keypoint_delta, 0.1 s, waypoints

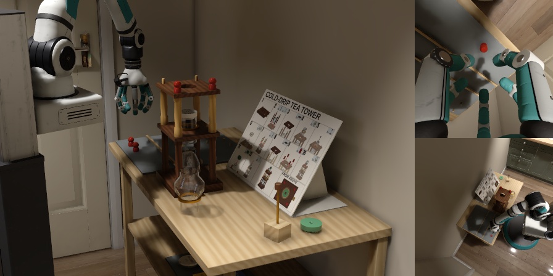R -261 546 1996, 0 100 -1, -17 1 98, 56, tips 0 -36 146, 34 -11 147, 21 29 146, -21 29 146, -35 -11 146. Base. Camera 715, 0 31 95, 100 0 0

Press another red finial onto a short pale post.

R500572498505501508495500497t500501500i500500500m500500500r501499500l500500500 B500501500
